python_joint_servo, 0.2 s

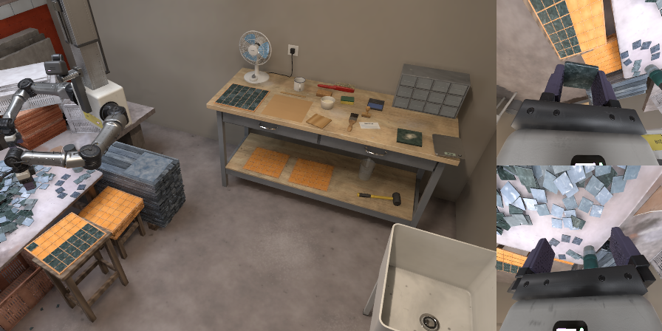R joints 84 70 -99 109 -97 77 -102, 458 -398 825, 0 0 -100, -62 -78 0, 94. L joints 89 39 -75 78 86 -104 18, 617 271 1004, 0 0 -100, -36 -93 0, 47. Torso joints 240. Base. Camera 896 1935 2222, -58 -48 -65, -63 77 -1
right.servo_j([1.469, 1.227, -1.734, 1.903, -1.690, 1.337, -1.776])
right.gripper.move(0.094)
left.servo_j([1.549, 0.679, -1.301, 1.370, 1.503, -1.812, 0.308])
left.gripper.move(0.047)
torso.move(0.240)
base.move(0.000, 0.000, 0.000)

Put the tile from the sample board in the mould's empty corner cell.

left.servo_j([1.475, 0.699, -1.306, 1.467, 1.475, -1.758, 0.437])
left.gripper.move(0.041)
